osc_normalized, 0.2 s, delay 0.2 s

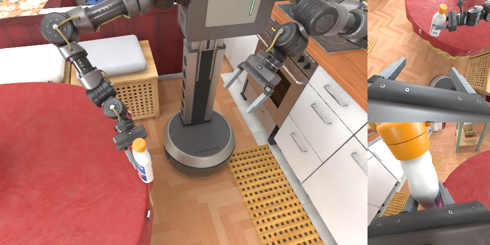R 536 -435 142, 83 30 -47, 34 -94 0, 45. L 492 -109 347, 13 -60 -79, -98 -22 0, 110. Camera 937 -425 851, -59 19 -78, 25 97 4

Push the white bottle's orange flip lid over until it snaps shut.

[0.033, -0.296, -0.005, 0.013, -0.005, -0.096, 0.38, 0.000, 0.000, 0.000, 0.000, 0.000, 0.000, -1.00]
